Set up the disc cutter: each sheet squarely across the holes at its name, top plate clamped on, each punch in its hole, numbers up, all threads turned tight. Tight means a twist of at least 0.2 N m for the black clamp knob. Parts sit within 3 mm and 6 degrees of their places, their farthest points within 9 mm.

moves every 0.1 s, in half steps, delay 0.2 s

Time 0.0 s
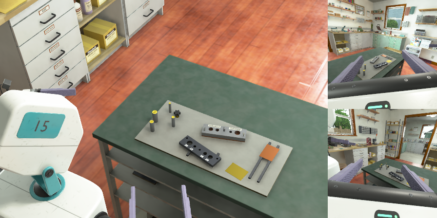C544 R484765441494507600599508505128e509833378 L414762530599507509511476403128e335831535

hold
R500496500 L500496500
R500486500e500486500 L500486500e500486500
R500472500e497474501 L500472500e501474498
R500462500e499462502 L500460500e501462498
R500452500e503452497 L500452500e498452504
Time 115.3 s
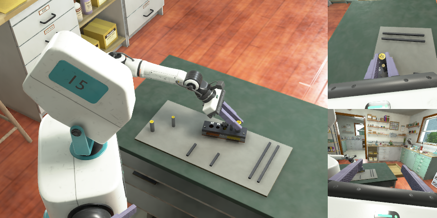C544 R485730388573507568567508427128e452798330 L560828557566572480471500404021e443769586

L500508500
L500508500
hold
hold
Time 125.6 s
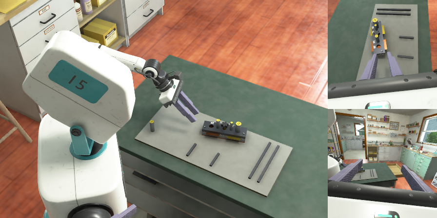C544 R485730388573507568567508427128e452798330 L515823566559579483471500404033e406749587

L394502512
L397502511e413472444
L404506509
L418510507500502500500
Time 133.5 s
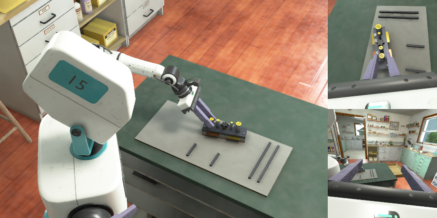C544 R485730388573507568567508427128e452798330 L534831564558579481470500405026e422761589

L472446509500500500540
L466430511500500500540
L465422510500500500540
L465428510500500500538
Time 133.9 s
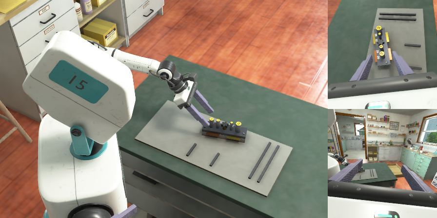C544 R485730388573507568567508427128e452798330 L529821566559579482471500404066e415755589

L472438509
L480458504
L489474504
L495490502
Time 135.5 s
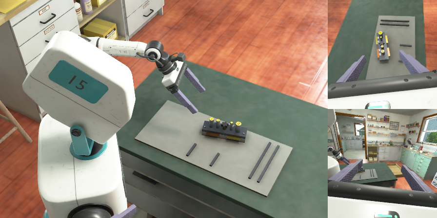C544 R485730388573507568567508427128e452798330 L521804568559579482471500404110e406749588

done
